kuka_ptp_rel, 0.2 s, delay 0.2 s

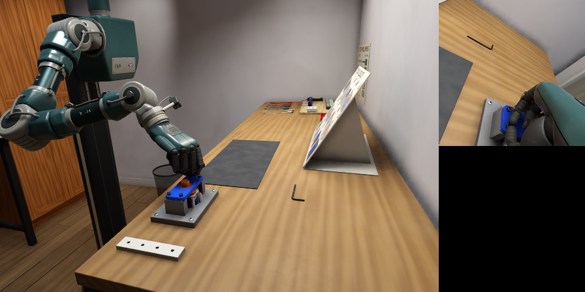R joints 7 45 -6 106 26 -68 32, 535 -351 54, 8 -1 -100, 96 -25 9, 0, tips 17 36 106, 19 53 108, 6 44 66, -10 42 59, -21 41 53. Torso joints 713. Base. Camera 832 -896 318, -35 89 -30, 94 35 -6

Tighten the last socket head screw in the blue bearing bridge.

PTP_REL {A1 0.49, A2 -1.79, A3 -0.28, A4 0.67, A5 -4.67, A6 -2.88, A7 4.09}
SET_thumb({thumb_x 0.0, thumb_y 1.0, thumb_z -1.0})
SET_index({index_x 0.0, index_y -1.0, index_z -1.0})
SET_little({little_x -0.5, little_y -0.1, little_z -0.9})
